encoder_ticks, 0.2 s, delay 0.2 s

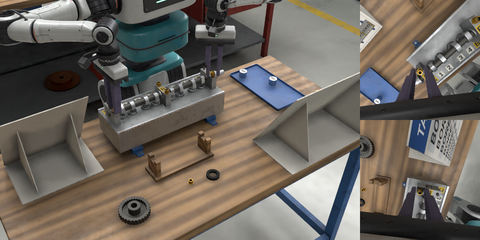R joints 124 83 -116 125 -82 94 134, 339 -363 170, 1 0 -100, -100 4 -1, 23. L joints 90 17 -81 105 92 -99 -133, 380 16 170, 0 0 -100, -67 -75 0, 23. Torso joints 375. Base. Camera 1321 -900 995, -61 49 -62, 63 78 0
3460,2991,731,3473,1112,3118,3574,23,3069,2237,1130,3243,3097,920,532,23,375,0,0,2048

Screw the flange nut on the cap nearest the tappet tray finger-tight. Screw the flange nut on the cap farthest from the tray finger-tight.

3421,2993,766,3470,1109,3119,2977,23,3068,2239,1126,3243,3097,926,1122,23,377,0,0,2048
